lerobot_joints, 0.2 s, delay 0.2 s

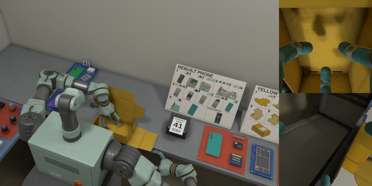R joints -10 61 -21 102 -72 61 76, 318 -251 768, 16 88 -45, 24 41 88, 128, tips 0 -74 147, 62 36 147, -61 35 147. L joints 79 28 -94 110 -125 86 87, 437 36 857, -1 -22 -97, 87 49 -12, 46, tips 0 31 146, 27 -16 146, -27 -15 146. Torso joints 360. Base. Camera -510 -423 2151, 68 21 -71, 35 -93 6
{"right_j1.pos": -10.2, "right_j2.pos": 60.9, "right_j3.pos": -21.1, "right_j4.pos": 102.2, "right_j5.pos": -71.9, "right_j6.pos": 60.5, "right_j7.pos": 75.9, "right_grip.pos": 90, "right_thumb_x.pos": 0.0, "right_thumb_y.pos": -73.6, "right_thumb_z.pos": 146.9, "right_index_x.pos": 62.0, "right_index_y.pos": 36.1, "right_index_z.pos": 146.9, "right_middle_x.pos": -61.4, "right_middle_y.pos": 35.4, "right_middle_z.pos": 146.9, "left_j1.pos": 79.1, "left_j2.pos": 27.8, "left_j3.pos": -93.6, "left_j4.pos": 109.9, "left_j5.pos": -125.2, "left_j6.pos": 85.9, "left_j7.pos": 87.5, "left_grip.pos": 32, "left_thumb_x.pos": 0.0, "left_thumb_y.pos": 31.0, "left_thumb_z.pos": 146.5, "left_index_x.pos": 26.5, "left_index_y.pos": -15.7, "left_index_z.pos": 146.4, "left_middle_x.pos": -27.1, "left_middle_y.pos": -15.2, "left_middle_z.pos": 146.4, "t1.pos": 360.0, "forward.pos": 0.0, "left.pos": 0.0, "turn_left.pos": 0.0}

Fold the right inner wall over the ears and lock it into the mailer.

{"right_j1.pos": -8.6, "right_j2.pos": 61.6, "right_j3.pos": -22.2, "right_j4.pos": 106.1, "right_j5.pos": -73.6, "right_j6.pos": 58.4, "right_j7.pos": 80.9, "right_grip.pos": 80, "right_thumb_x.pos": 0.0, "right_thumb_y.pos": -68.1, "right_thumb_z.pos": 147.6, "right_index_x.pos": 54.8, "right_index_y.pos": 31.8, "right_index_z.pos": 147.4, "right_middle_x.pos": -55.0, "right_middle_y.pos": 31.7, "right_middle_z.pos": 147.4, "left_j1.pos": 74.5, "left_j2.pos": 27.1, "left_j3.pos": -95.3, "left_j4.pos": 107.2, "left_j5.pos": -128.7, "left_j6.pos": 82.5, "left_j7.pos": 87.8, "left_grip.pos": 32, "left_thumb_x.pos": 0.0, "left_thumb_y.pos": 31.2, "left_thumb_z.pos": 146.5, "left_index_x.pos": 26.8, "left_index_y.pos": -15.9, "left_index_z.pos": 146.5, "left_middle_x.pos": -27.5, "left_middle_y.pos": -15.2, "left_middle_z.pos": 146.5, "t1.pos": 360.1, "forward.pos": -0.1, "left.pos": 0.0, "turn_left.pos": 0.0}
